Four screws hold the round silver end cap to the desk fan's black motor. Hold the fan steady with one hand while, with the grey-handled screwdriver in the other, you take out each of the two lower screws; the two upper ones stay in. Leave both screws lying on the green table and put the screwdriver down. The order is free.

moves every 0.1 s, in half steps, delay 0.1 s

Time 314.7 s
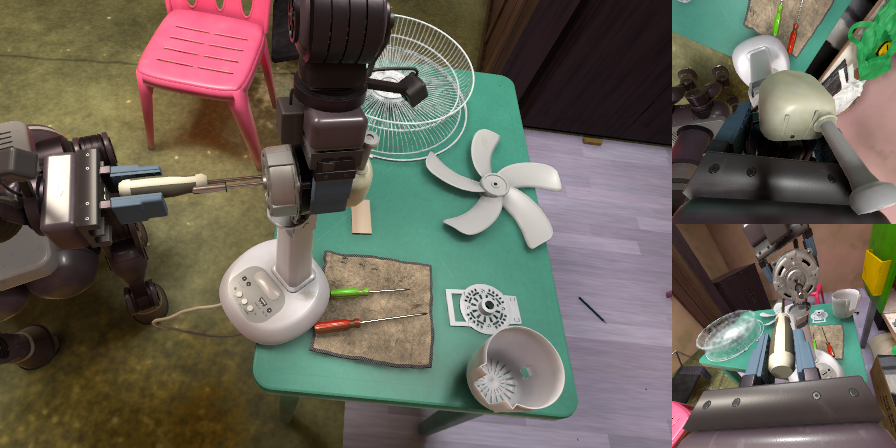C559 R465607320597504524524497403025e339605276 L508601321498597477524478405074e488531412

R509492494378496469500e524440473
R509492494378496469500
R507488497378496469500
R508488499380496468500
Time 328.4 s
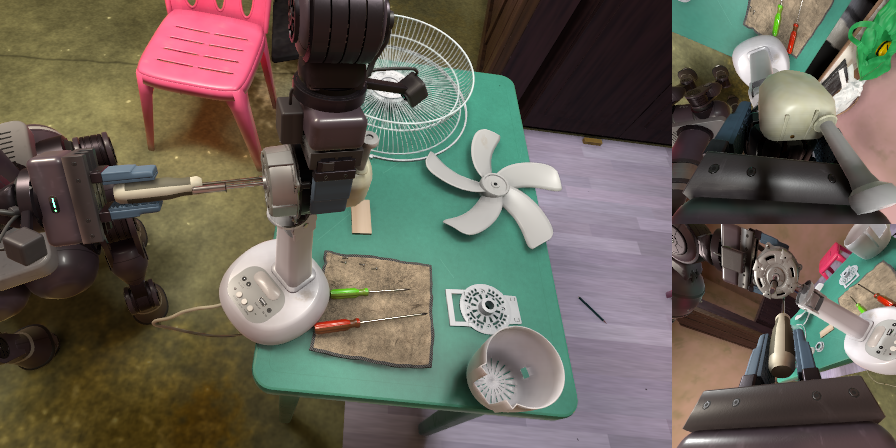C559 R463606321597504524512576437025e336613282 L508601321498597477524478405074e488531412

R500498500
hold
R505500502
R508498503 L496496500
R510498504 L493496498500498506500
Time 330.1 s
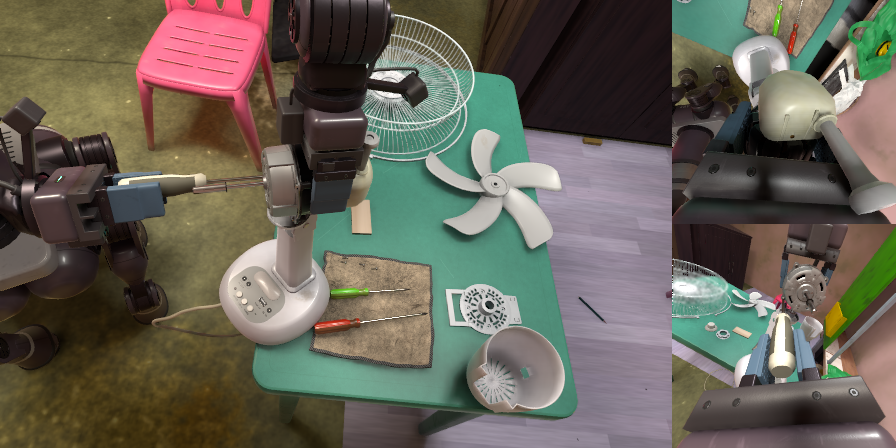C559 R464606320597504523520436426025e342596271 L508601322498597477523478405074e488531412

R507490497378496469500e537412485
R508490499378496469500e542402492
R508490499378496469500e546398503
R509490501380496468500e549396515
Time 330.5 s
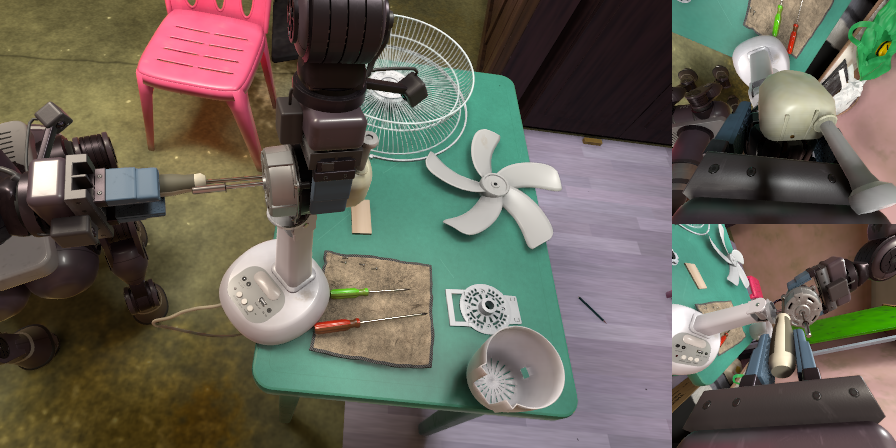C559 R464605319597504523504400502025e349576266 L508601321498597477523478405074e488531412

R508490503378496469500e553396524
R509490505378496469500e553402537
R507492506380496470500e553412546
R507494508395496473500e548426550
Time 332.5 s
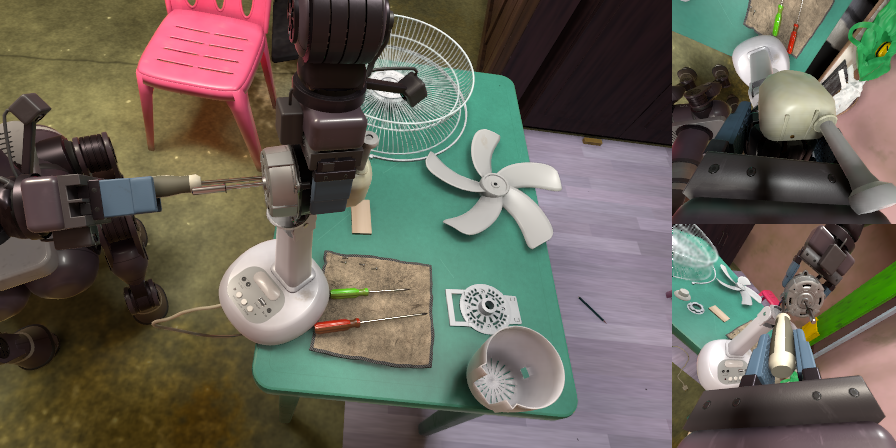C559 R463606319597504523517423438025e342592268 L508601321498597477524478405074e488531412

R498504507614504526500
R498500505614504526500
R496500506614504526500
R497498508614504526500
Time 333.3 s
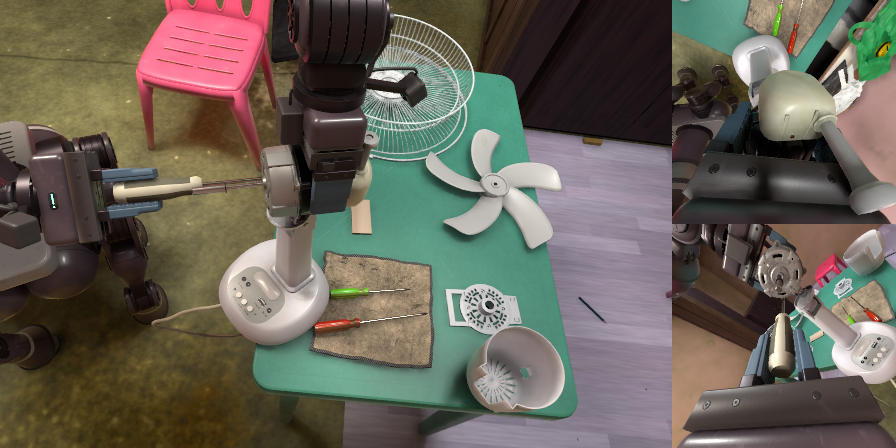C559 R463606321597504523514568428025e337612280 L508601321498597477524478405074e488531412

hold
R500500500500500500500
hold
hold
R503500501
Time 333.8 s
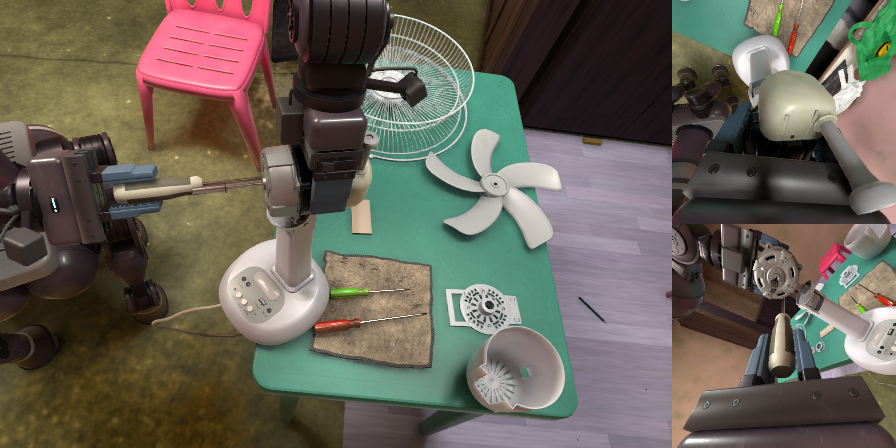C559 R463606321597504523512576437025e336613281 L508601321498597477524478405074e488531412

R507498502
R510498503 L493496498
R510498504496500500500 L490496497
R508498503479498495500 L488496498500498506500
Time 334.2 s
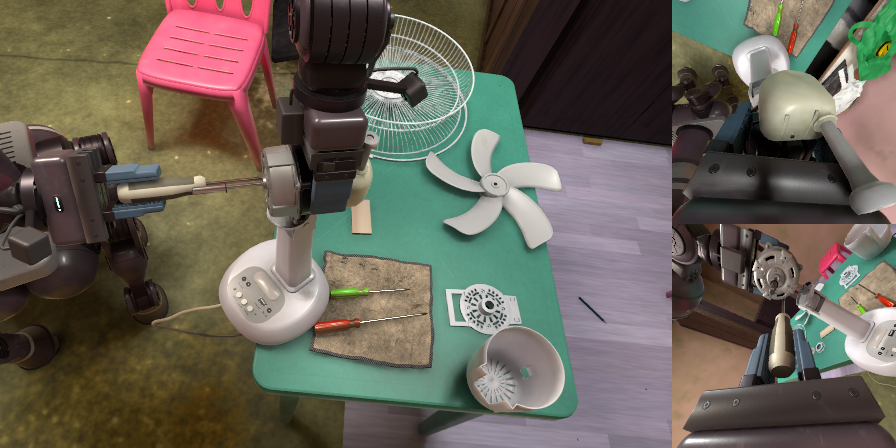C559 R464606321597504524512576437025e337612282 L508601321498597477524478405074e488531412

R507500502457498489500
R509500501429496483500
R508500499408496479500e516462476
R509498496391496475500e519452471
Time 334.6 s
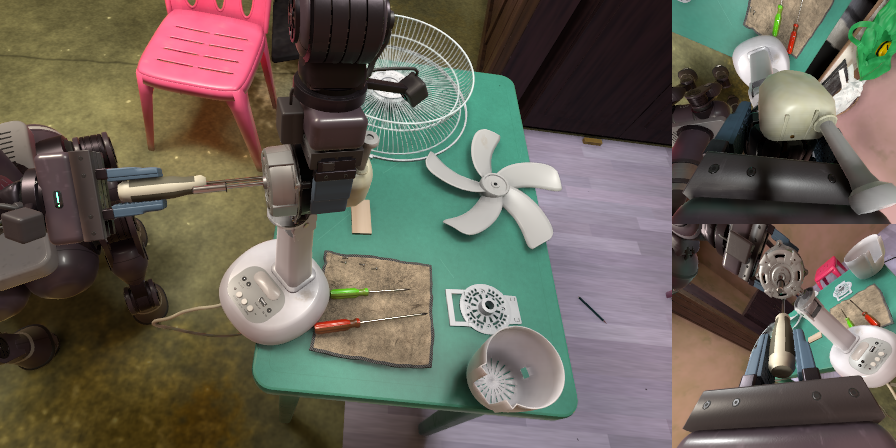C559 R464606321597504523518554418025e338610280 L508601322498597477524478405074e488531413

R509498496383494471500
R509496496379496471500
R509494496379496471500
R509492496379496471500e526434474
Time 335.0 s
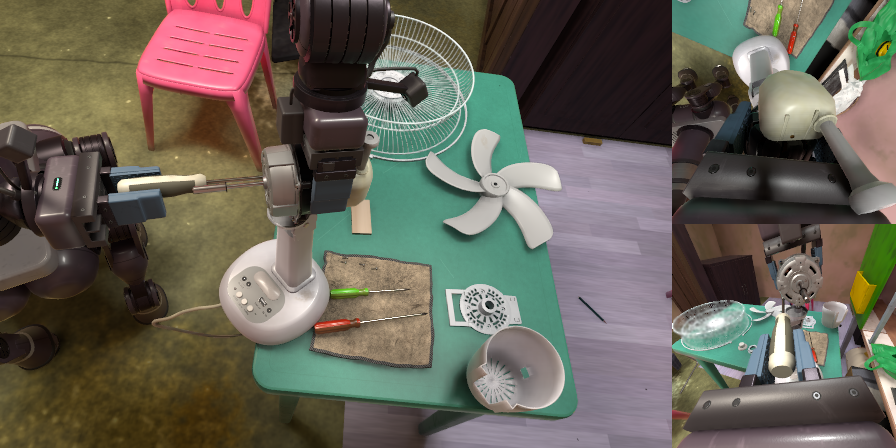C559 R464607320597504523523475406025e340601273 L508601322498597477524478405074e488531413

R509490496379494471500e531420475
R509490496379494471500e535414480
R507490497378496469500e537408485
R508490499378496469500e543402494
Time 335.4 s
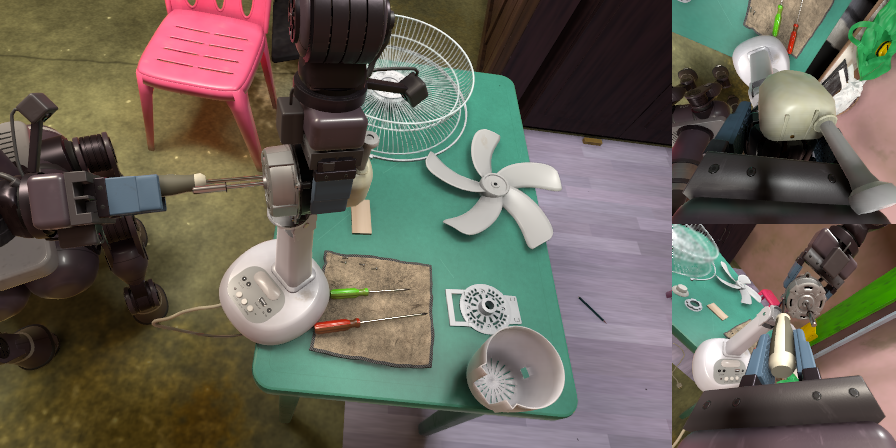C559 R464606319597505524514410460025e345585267 L508601322498597477524478405074e488531412

R508488499378496469500e547396505
R509490501380496468500e552394516
R508490503380496468500
R509492505378496469500e554404539
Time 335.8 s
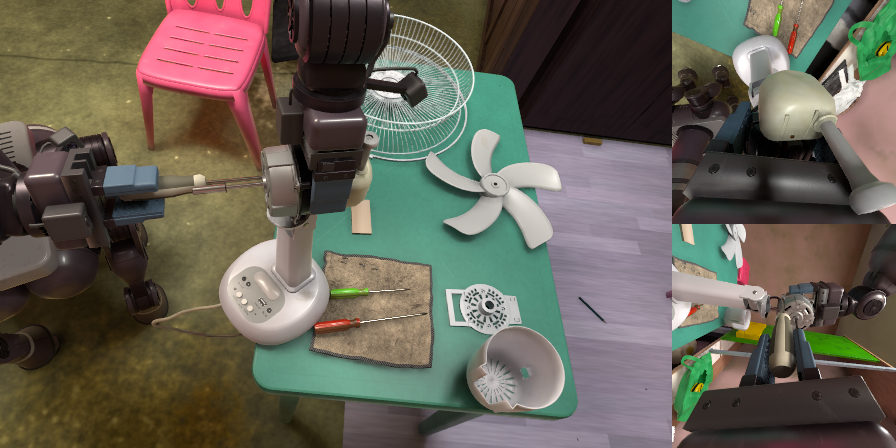C559 R464605319597504524493410543025e354564267 L508601322498597477524478405074e488531412

R507492506380496470500e553408548
R507494508393496474500e549424554
R507496508411496477500e533454541 L490494497
R499498503447498485500e510486513 L492494497500498506500
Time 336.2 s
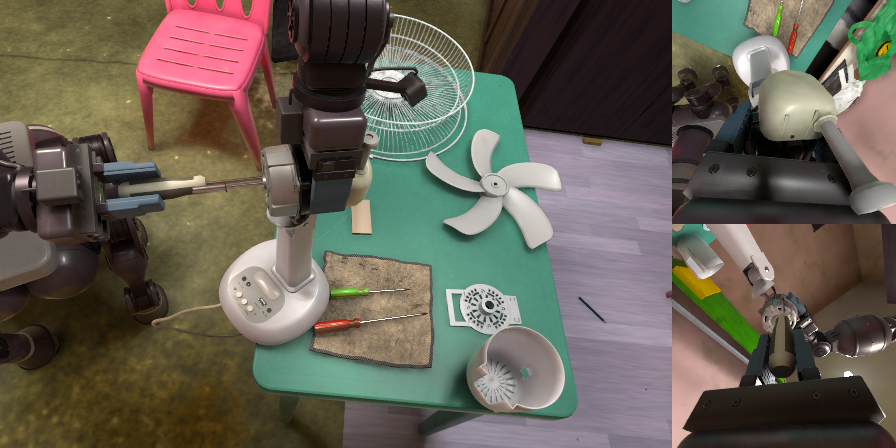C559 R464604320597504524478473594025e363545275 L508601322498597477524478405074e488531413

R491498499487500494500e490512487 L495494498
R491498493542502509500e471538464 L497496497500500504500
R494498490588502521500e457564452 L497496499
R497500488611504525500e450582455
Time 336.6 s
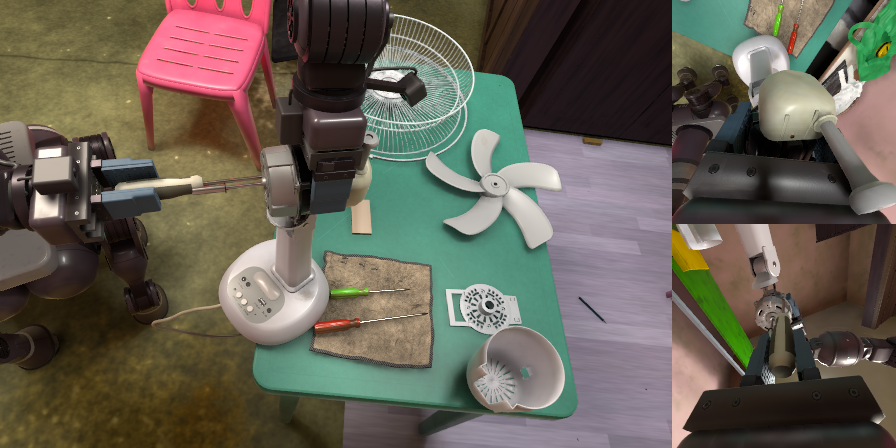C559 R463604320597503523478484596025e362546274 L508601322498597477524478405074e488531412

R499502492614504526500e451592463
R499502496614504526500e453598474
R499504496615504525500
R499504498615504525500
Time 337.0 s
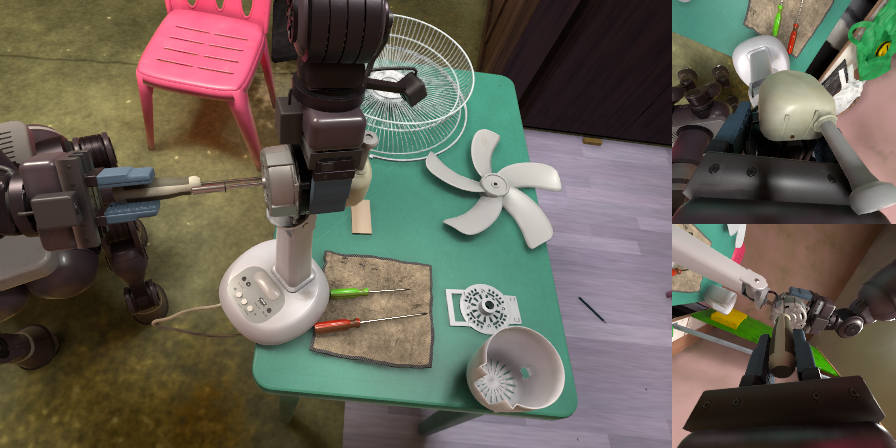C559 R463604319597504523490416554025e352565266 L508601322498597477524478405074e488531412

R499504498614504528500e462596507
R499504503614504528500
R498504505614506526500
R498506505614506526500e475580525
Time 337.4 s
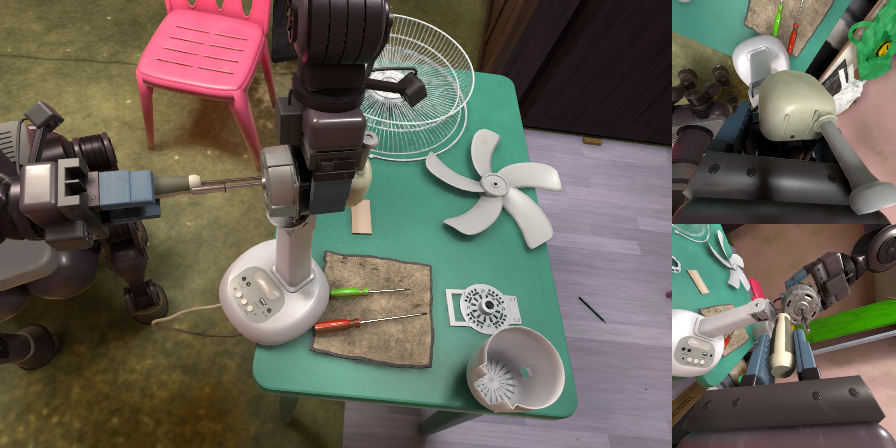C559 R463605318597504523510404474025e344585266 L508601321498597477524478405074e488531412

R498504505614504526500
R498504505614504526500
R498502505614504526500e486552529
R498500507614504526500
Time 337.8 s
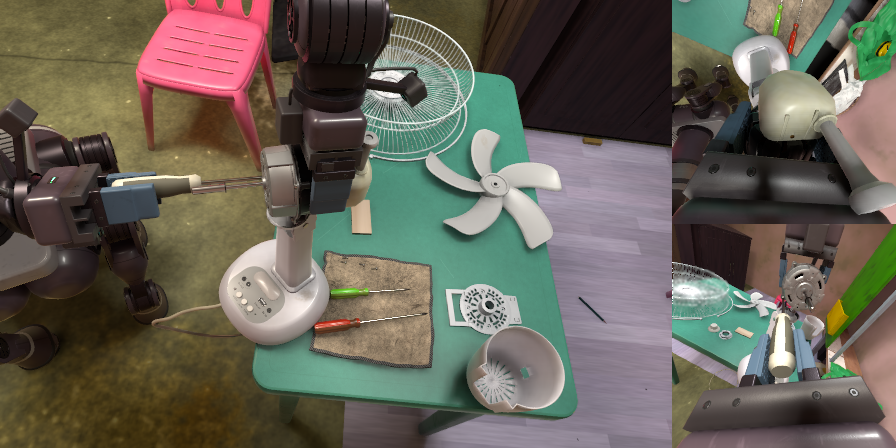C559 R463606319597504523523457413025e339600272 L508601321498597477524478405074e488531412

R498500507614506526500
R497500508614506526500
R498498505609504525500
R498496505585502518500e497522519
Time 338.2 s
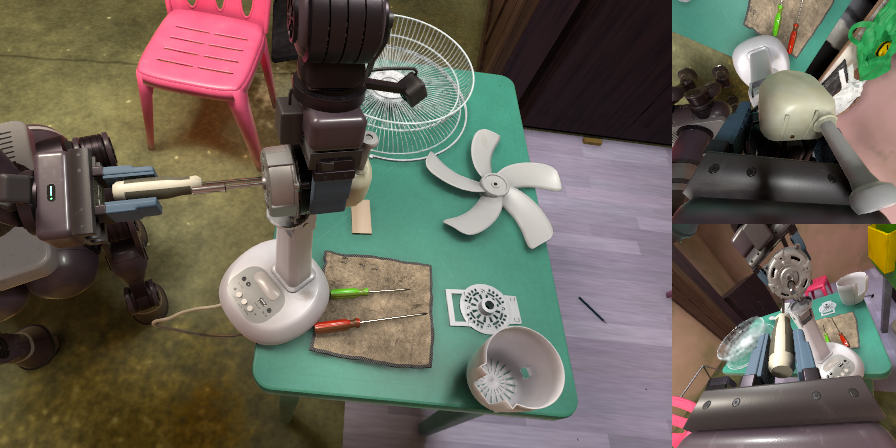C559 R463606320597504523520540410025e337610279 L508601322498597477524478405074e488531412

R498498501554502511500
R498498501526502505500
R500500500
R500498500500500500500
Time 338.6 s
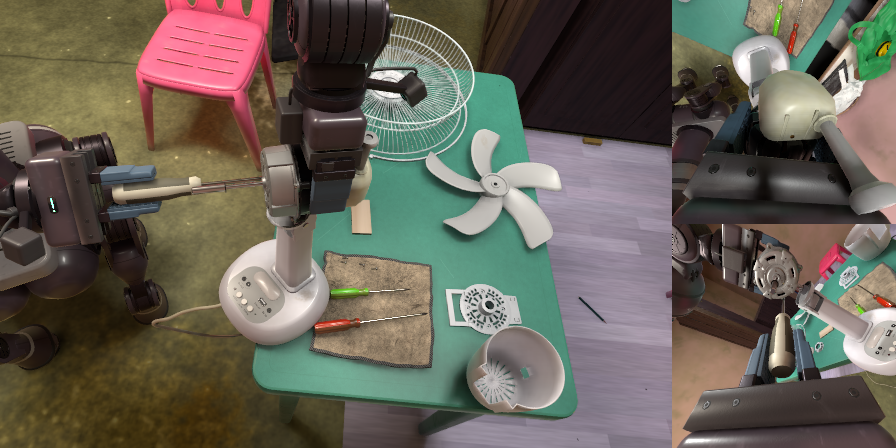C559 R463606321597504523513576436025e336614282 L508601321498597477524478405074e488531412

hold
hold
R503500503
R508500503500500500500
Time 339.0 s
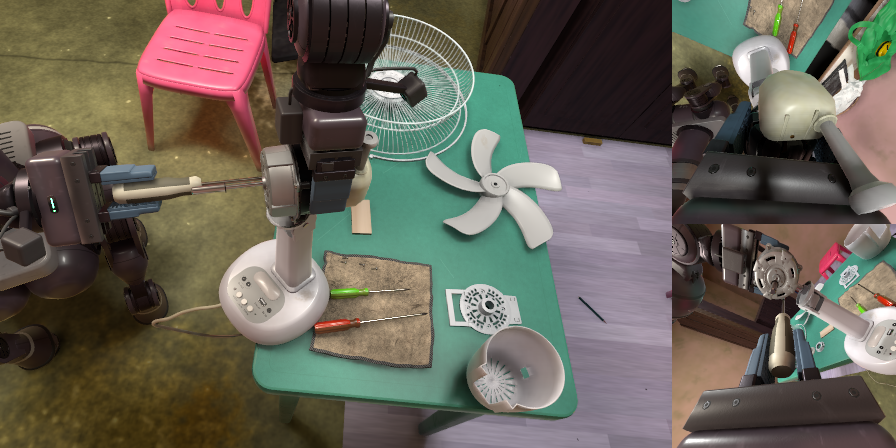C559 R463606321597504523512576437025e336613282 L508601321498597477524478405074e488531412

R510500504 L495496498500498506500
R510498504497500499500 L492496497
R508498503479500495500
R507500502455498490500 L488494498
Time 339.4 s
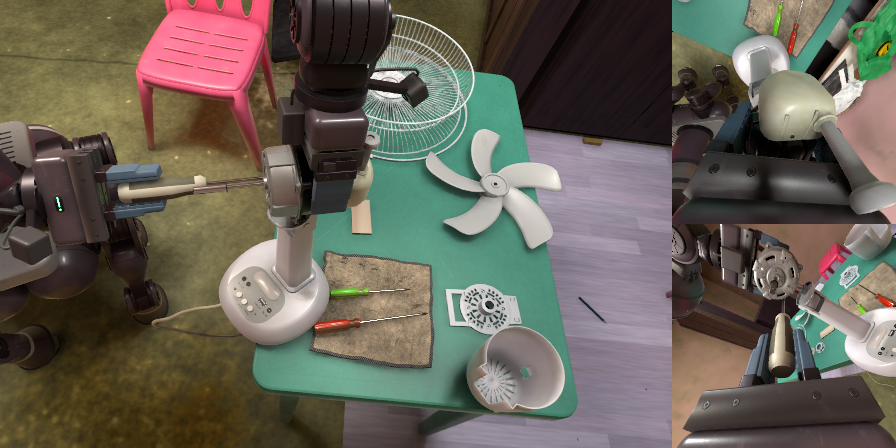C559 R464606321597504523512576436025e337614283 L508601321497597477524478405074e488531412

R508500499429496483500
R508500499408496479500
R510498498391496475500
R509498496383494471500
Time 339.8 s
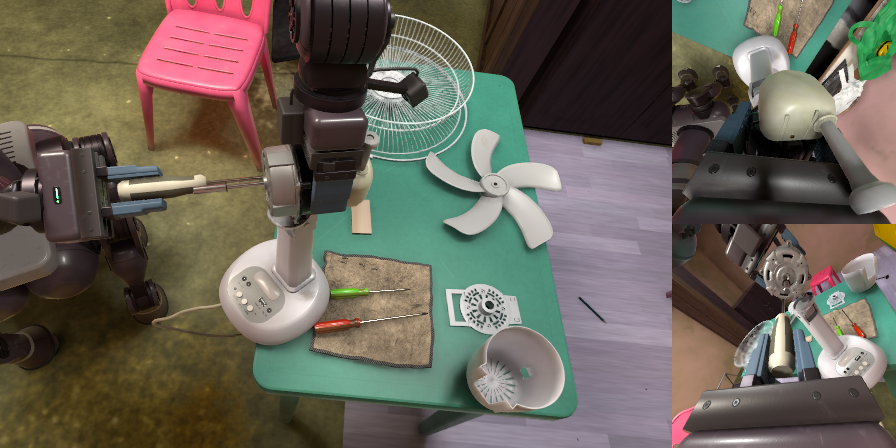C559 R464606321597504523520538410025e338609279 L508601322498597477523478405074e488531412

R509496496379494471500
R509494496379496471500e522444474
R509492496379496471500e525438475
R509490496379496471500e528430474
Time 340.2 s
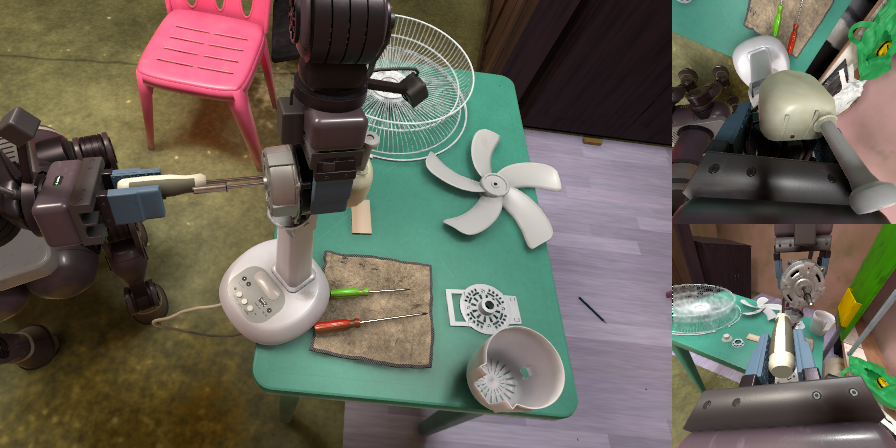C559 R464606320597504523522455414025e341600273 L508601322498597477523478405074e488531412

R508490499378496469500e530424479
R508490499378496469500
R508490499378496469500
R508490499378494469500e544400497
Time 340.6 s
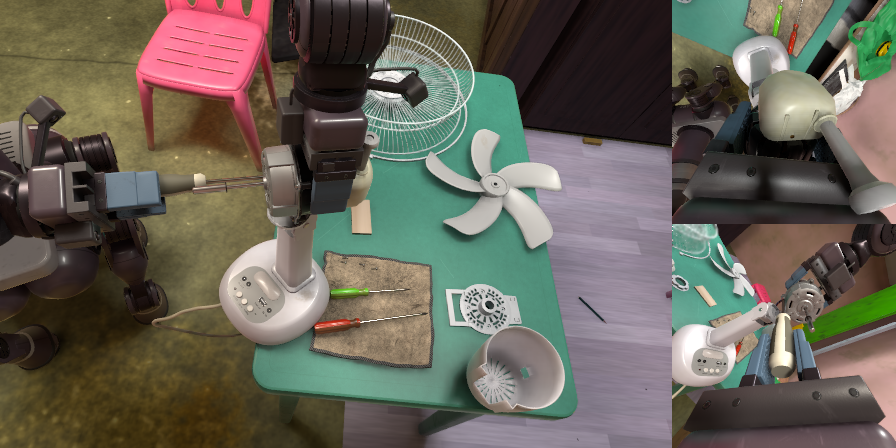C559 R464606319597504523509402480025e346583267 L508601321498597477523478405074e488531412

R507490502380496468500e550394508
R508490503379496471500e553392520
R507492506378496469500e554402532
R507492508380496470500e554406543
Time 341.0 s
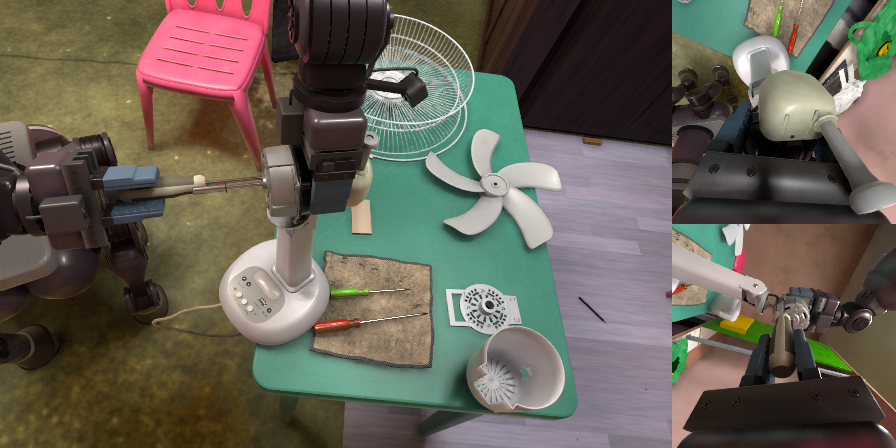C559 R464605319597504523489422561025e355562267 L508601321498597477523478405074e488531412

R507494508395496473500e550422549
R507496508412496479500e540440547
R500498504447498485500e521466526 L492494497
R491498499485500495500 L495494498500498504500
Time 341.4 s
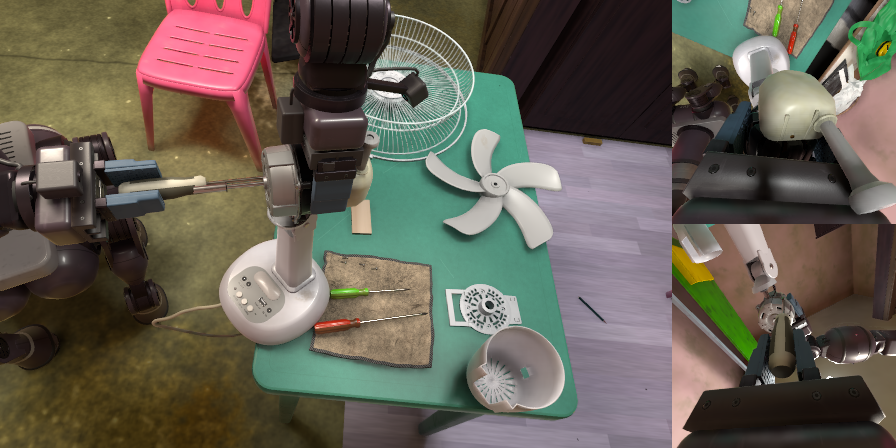C559 R464604320597504523477487597025e363545275 L508601322498597477523478405074e488531412

R491498493542500507500
R496498489587502519500e458560454
R497502488611504525500e452582455
R499500492614504526500e453588463
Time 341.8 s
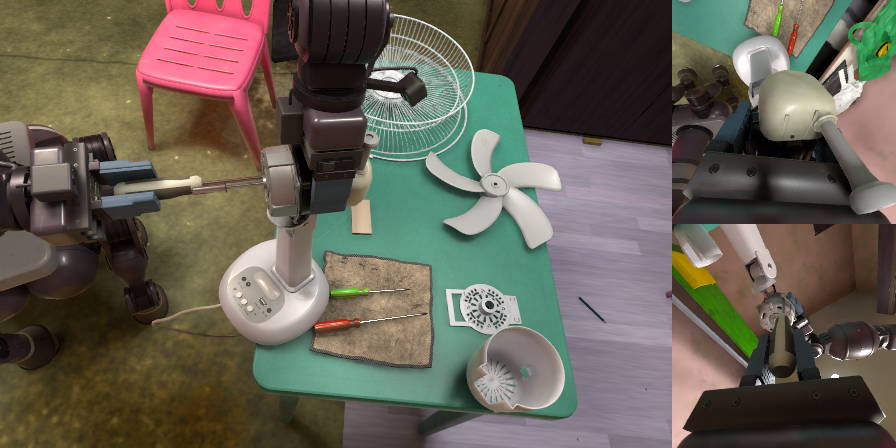C559 R463604320597503523479465591025e360550271 L508601322498597477524478405074e488531412

R498502494616504527500e451596470
R499504496616504527500 L497496499
R497504499615504525500
R498504501614504526500e460600503
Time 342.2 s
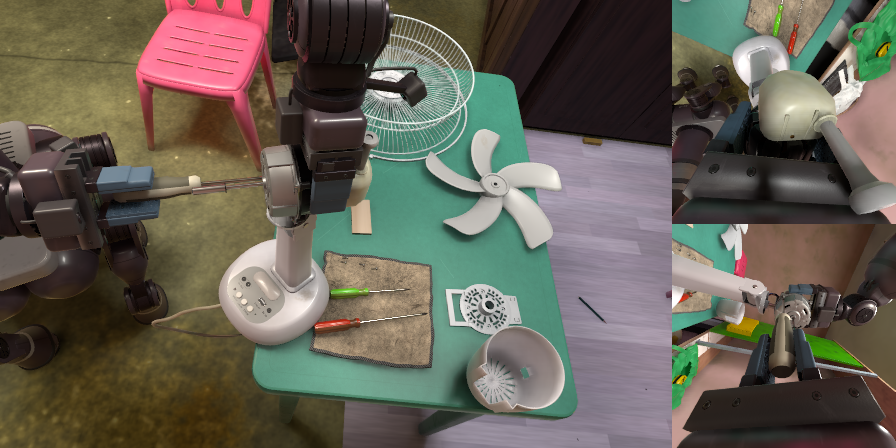C559 R463605319597504523495406535025e350569265 L508601321498597477524478405074e488531412

R499504503614504526500
R500506504614504526500
R498506505614506526500
R497504503614506526500e478566526
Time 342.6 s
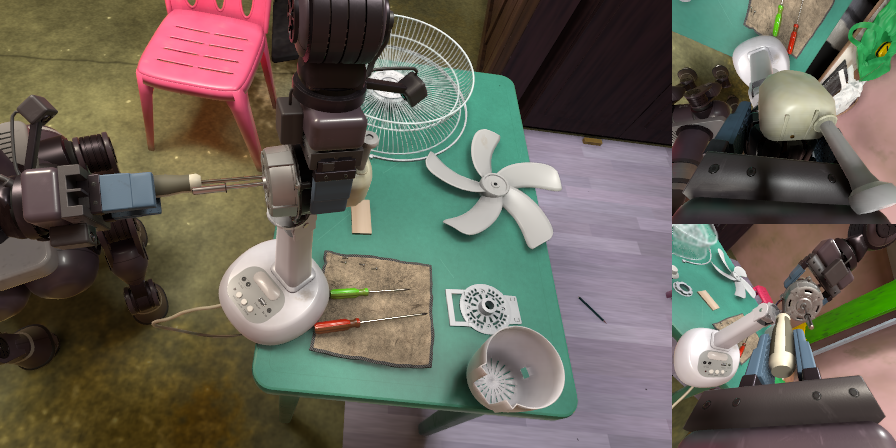C559 R463606319597504523514412455025e343589267 L508601322498597477524478405074e488531412

R498502505614504526500
R498502507614504526500
R498502507614504526500
R498500507614504526500
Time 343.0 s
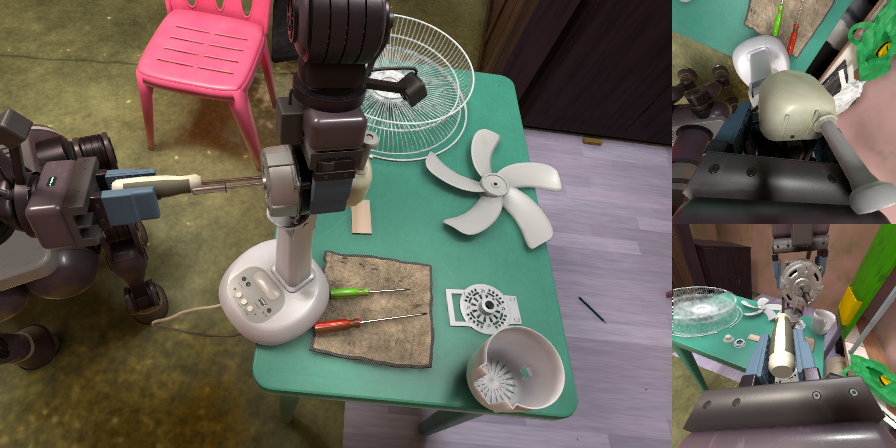C559 R463606320597504523523477406025e339602273 L508601322498597477524478405074e488531412

R498498505614504526500e490540530
R498496505609504525500
R498496505585504518500
R497498503554502511500
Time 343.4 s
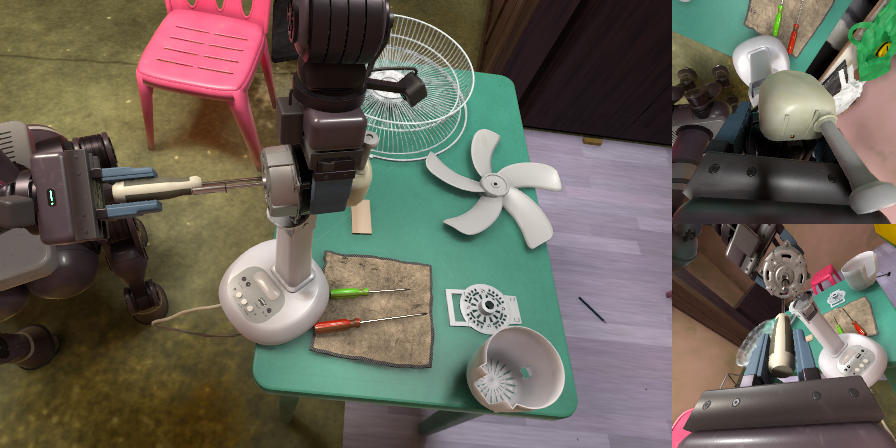C559 R463606321597504524517557420025e337611279 L508601322498597477524478405074e488531412

R498500501526502505500
hold
R500498500500500500500
hold
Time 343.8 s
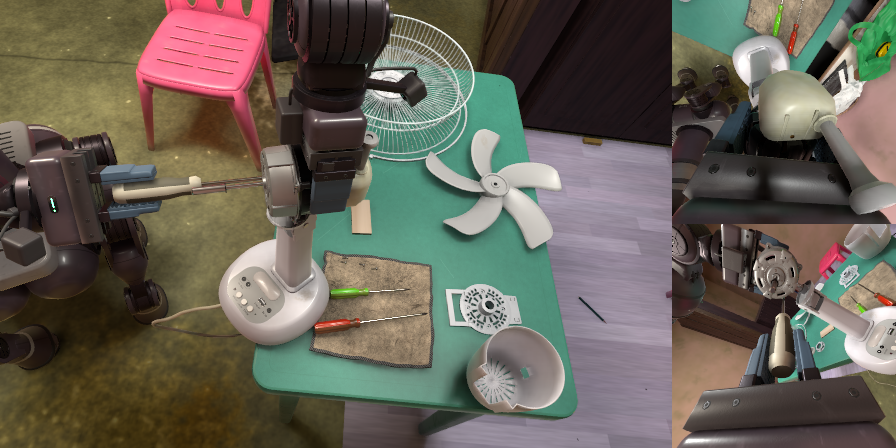C559 R463606321597504523512576437025e336614283 L508601322498597477524478405074e488531412

hold
R503500501500500500500
R510500503
R510498504 L493496498500500506500
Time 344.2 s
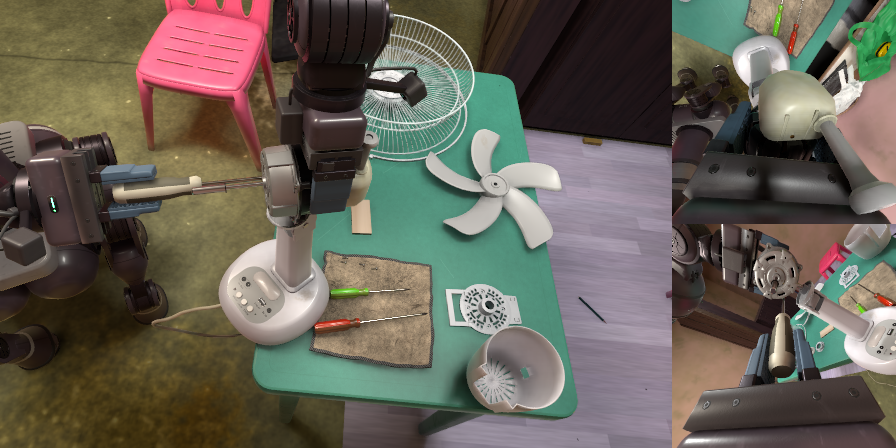C559 R463606321597504523512576437025e336614282 L508601322498597477524478405074e488531412

R510498503496500500500 L490496497
R508498503479498495500 L488494496498498507500
R507498502455498490500
R509500501428498481500e512472482
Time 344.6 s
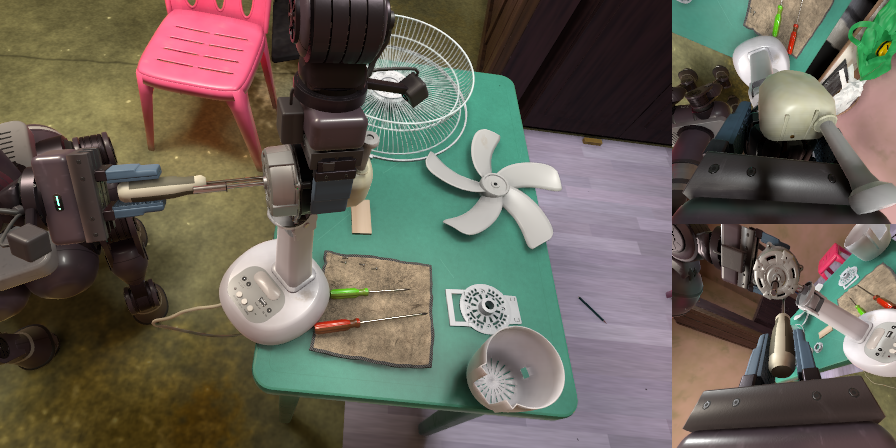C559 R464606321597505524513573432025e337613282 L508601322498597477523478405074e488531412

R508500499409496476500e515464477
R509498496393494474500e518458474
R509496496384494473500e518456476
R509496496379496471500e519454477
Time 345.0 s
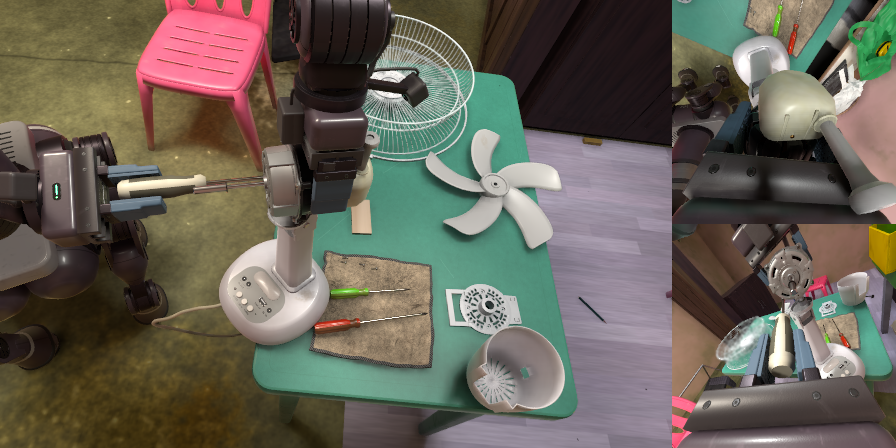C559 R464606321597505523522519404025e339606276 L508601322498597477523478405074e488531412

R509494496378496469500e521448477
R509492496378494469500
R509490496379496471500
R508490499378496469500
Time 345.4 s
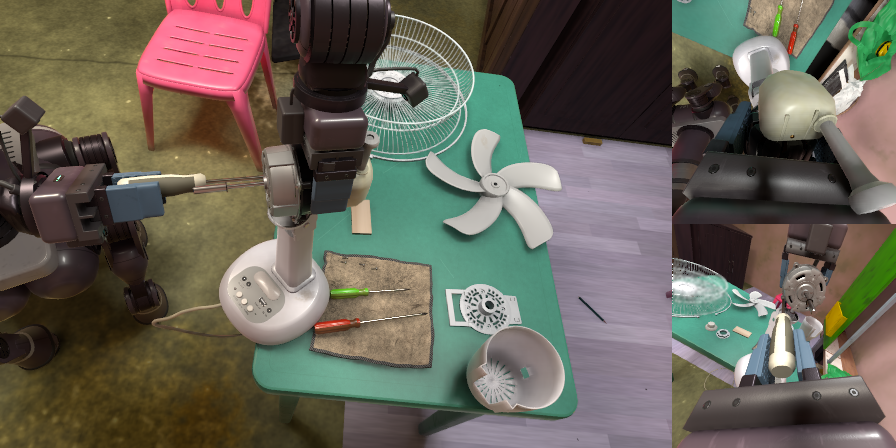C559 R464606319597505523521436426025e342595270 L508601322498597477523478405074e488531412

R508490499380496468500e535416486
R508490499380494468500
R508488499378496469500
R507490502378496469500e549396511
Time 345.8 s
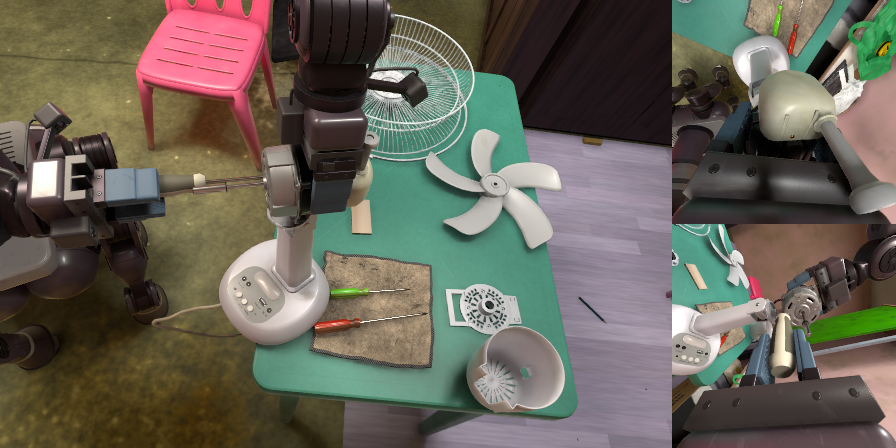C559 R464605319597504523504400502025e348577266 L508601322498597477524478405074e488531412

R508490503380496468500e553394524
R509492505380496468500e555400536
R507492508380496470500e553408546
R507494508392496472500e548424550
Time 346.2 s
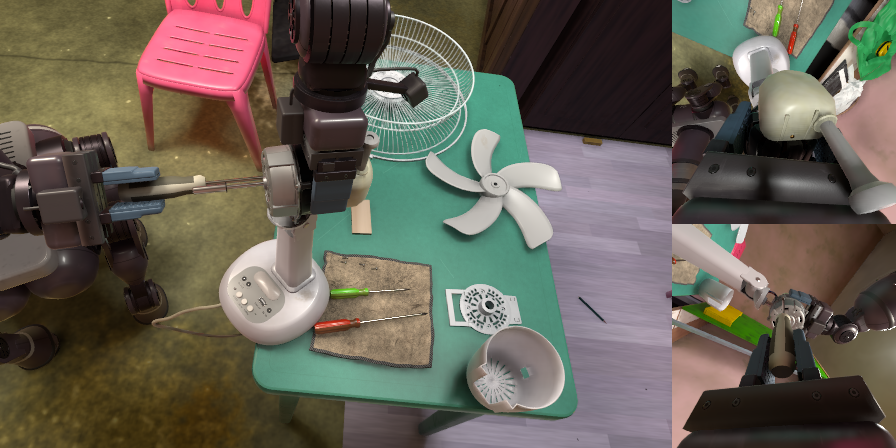C559 R464604320597504523484437576025e358555269 L508601322498597477524478405074e488531412

R506496509411496477500e540442547
R500498504447498485500e521468526 L492494497500498506500
R491498499487500494500 L495494498
R491498493542500509500e478526472 L495496498500500504500
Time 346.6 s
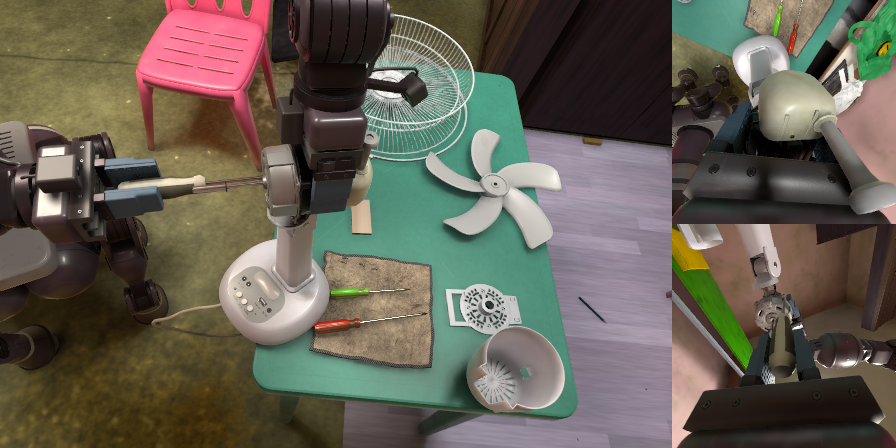C559 R464604321597504523477495597025e365543277 L508601322498597477524478405074e488531412

R493498488587502519500e460558453 L496496500
R499500487611504525500e452580450
R501502491615504525500e451590459
R499504496616504527500e451596470 L497496499
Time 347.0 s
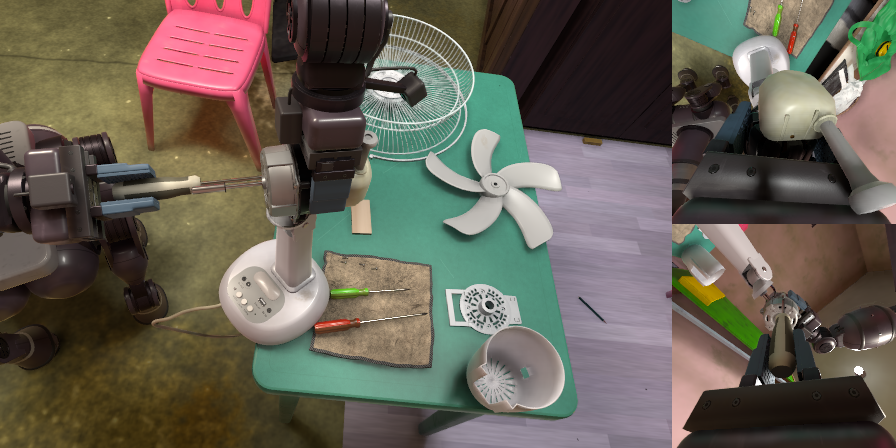C559 R463604319597503523482446583025e358552270 L508601322498597477524478405074e488531413

R499502496614504526500
R497504499614504526500
R497506499614504528500e460600501
R498504501616504527500
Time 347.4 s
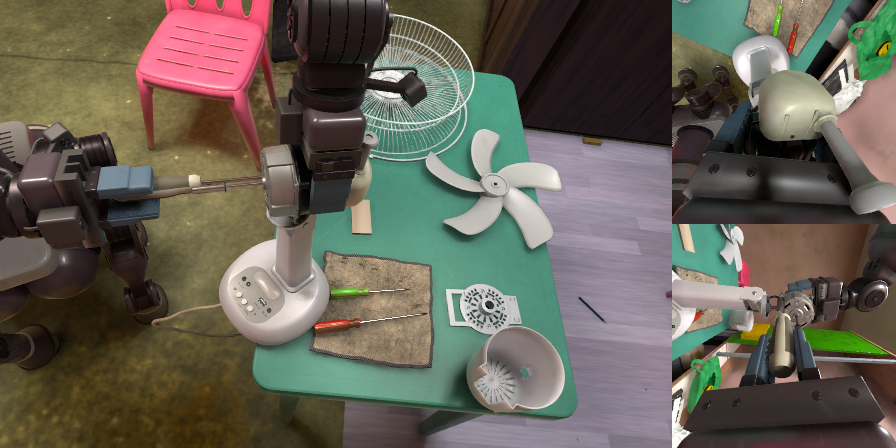C559 R463605318597504523500401516025e348574265 L508601322498597477523478405074e488531412

R499504503614506526500
R498506505614506526500e475582523
R498504505614504526500
R498504507614504526500
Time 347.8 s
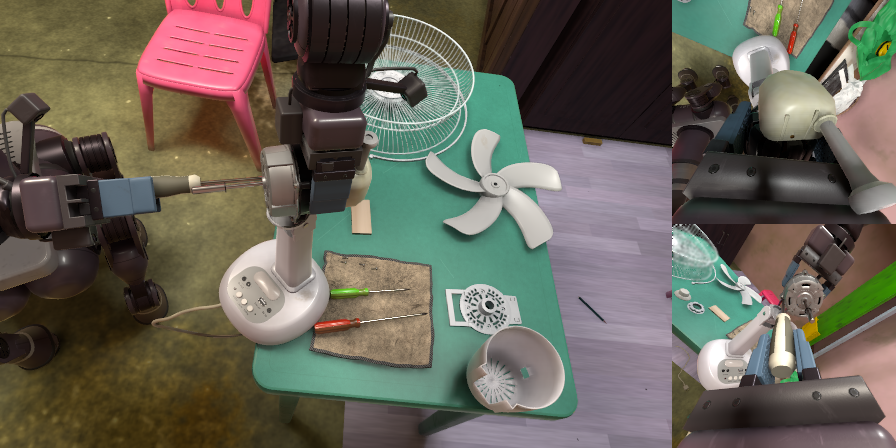C559 R463606319597504523518424438025e342592268 L508601322498597477523478405074e488531412

R498502507614504526500
R497500508614506526500e488548529
R496500506614506526500
R498498507614504526500
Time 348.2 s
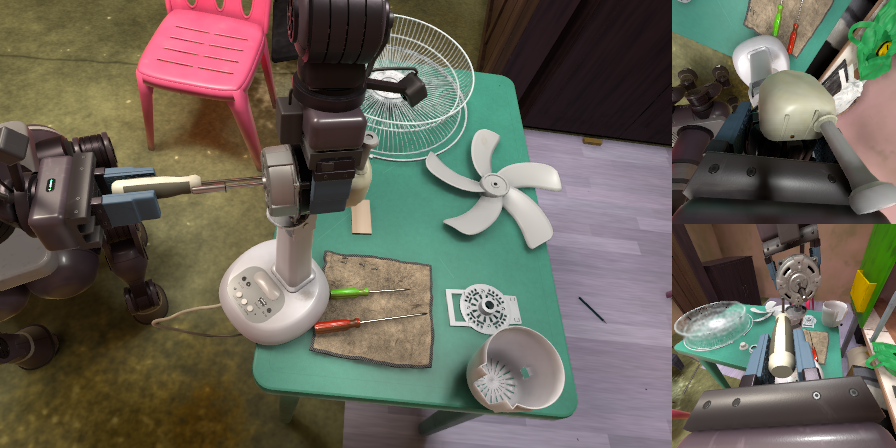C559 R463606320597504523523498403025e338604274 L508601322498597477523478405074e488531412

R500498504609504525500
R499496503583504519500
R497498503554502511500
R498498501526500505500
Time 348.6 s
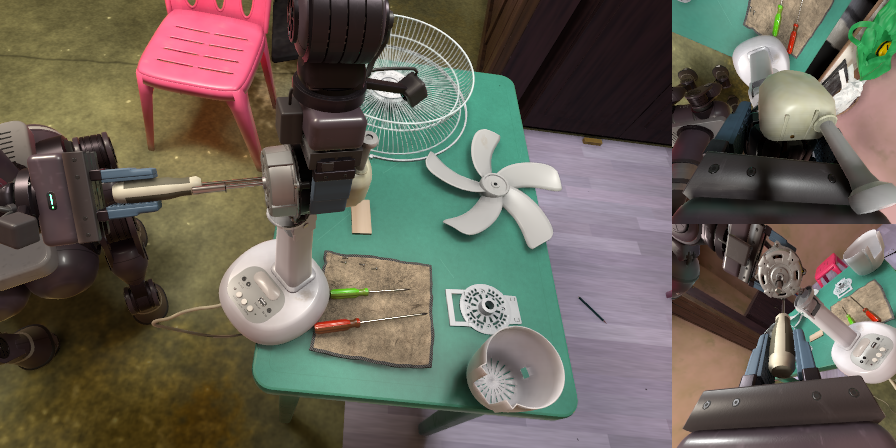C559 R463606321597504523514568428025e337612280 L508601322498597477523478405074e488531412

hold
R500500500500500500500
hold
hold
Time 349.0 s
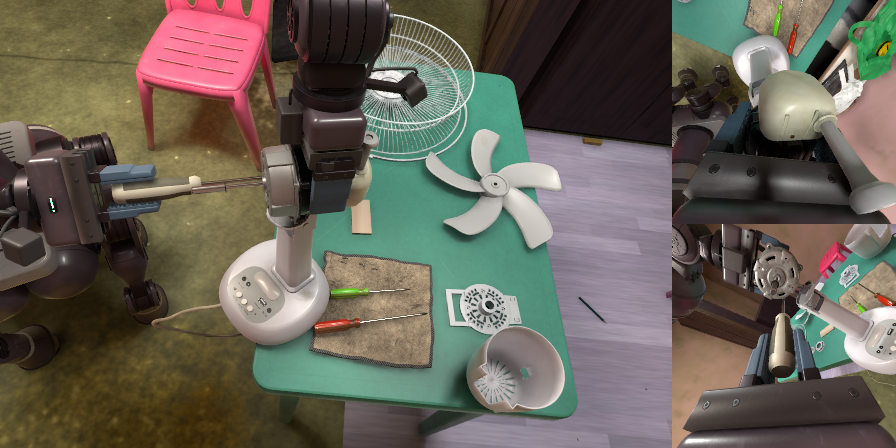C559 R463606321597504524512576437025e336613281 L508601322498597477523478405074e488531412

R504498500
R507498502
R510498504 L495496498500498506500
R509498505497500499500 L490496497
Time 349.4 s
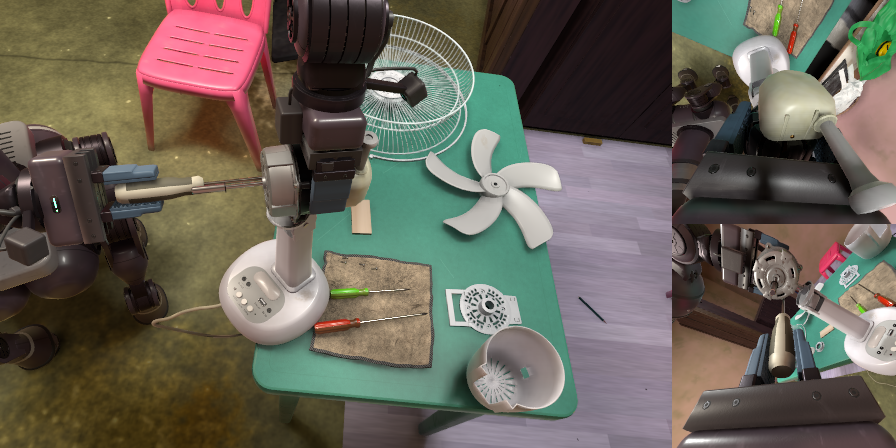C559 R464606321597504524512576436025e337613282 L508601322498597477523478405074e488531412

R508500503479500495500 L488494498500498506500
R507500502455498490500
R509500501429496483500e513468480
R508500499408496479500e516462476
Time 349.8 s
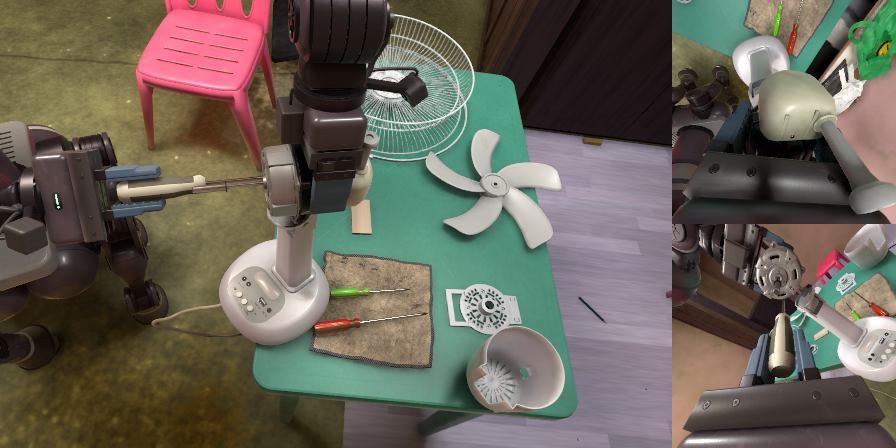C559 R464606321597504523515565426025e338612281 L508601322498597477523478405074e488531413

R507498497391496475500e518456474
R509498496384496473500e519452473
R509496496379496473500e522448474
R509494496379496471500e523444476
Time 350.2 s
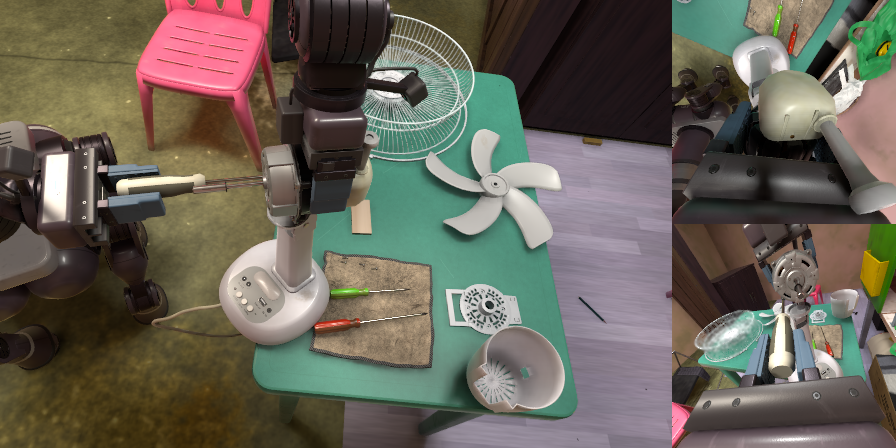C559 R464606320597504523523497403025e339604275 L508601322498597477523478405074e488531413

R509494496379496471500e525436475
R509492496379496471500e529426476
R509490496379496471500e532420479
R507490497379496471500e537408485
